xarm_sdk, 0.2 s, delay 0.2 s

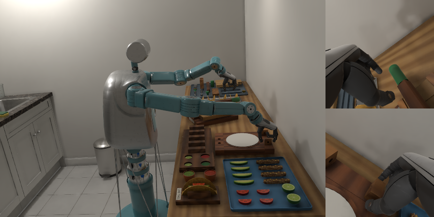R 703 -375 59, 3 16 -99, 97 -25 -1, 28, tips 14 17 124, 15 77 125, 6 43 72. L 680 192 188, -4 18 -98, -99 -16 1, 29, tips 15 -17 124, 15 -77 125, 6 -43 74. Base. Camera 131 -1696 734, 4 95 -31, 99 -8 -11
right.set_servo_cartesian([702.6, -375.2, 59.2, -179.5, -9.2, 75.3])
right.set_gripper_position(249)
right.move_thumb(14.5, 17.0, 124.2)
right.move_index(14.8, 77.4, 125.4)
right.move_middle(6.2, 42.9, 71.6)
left.set_servo_cartesian([680.0, 192.0, 187.6, 179.1, 10.4, -80.9])
left.set_gripper_position(254)
left.move_thumb(15.2, -16.6, 124.2)
left.move_index(15.0, -77.0, 125.4)
left.move_middle(6.0, -43.4, 74.1)
base.move(0.0, 0.0, 0.0)

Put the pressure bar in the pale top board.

right.set_servo_cartesian([702.6, -375.3, 72.7, -179.5, -9.2, 75.3])
right.set_gripper_position(250)
right.move_thumb(14.6, 17.3, 124.2)
right.move_index(14.8, 77.5, 125.4)
right.move_middle(6.2, 43.3, 73.9)
left.set_servo_cartesian([680.1, 191.8, 187.5, 179.1, 10.4, -80.9])
left.set_gripper_position(255)
left.move_thumb(15.3, -16.6, 124.2)
left.move_index(15.1, -76.5, 125.3)
left.move_middle(6.0, -43.5, 74.3)
